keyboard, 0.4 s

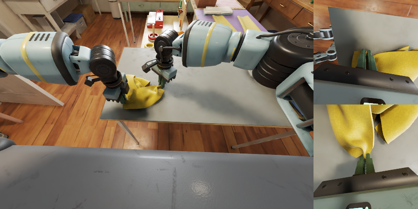R 25 411 359, -5 100 -4, -67 0 75, 4. L -155 409 264, 0 100 0, 16 0 99, 5. Base. Camera 427, 0 86 51, 100 0 0

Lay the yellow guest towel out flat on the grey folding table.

R> d5 r35 s8 e5 x4 L> d2 r31 q5 l1
